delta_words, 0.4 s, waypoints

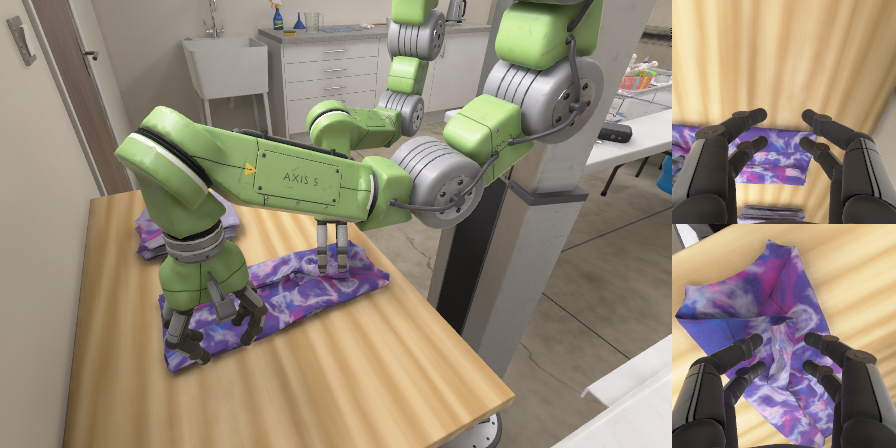R -3 468 560, 1 97 -23, 3 -23 -97, 45, tips 18 -31 147, 18 30 147, -18 30 147, -18 -30 147. L -147 395 314, 0 100 1, -86 1 -51, 38, tips 19 27 147, 18 -27 147, -18 -27 147, -18 27 147. Base. Camera 518, 1 57 82, 100 -1 0

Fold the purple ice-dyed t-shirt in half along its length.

R up 3 open 3t500498500i500502500m500502500r500498500 L right 4 down 1 near 7 tipnear 1 cw 4 close 1t500500500i500500500m500500500r500500500 B500500500
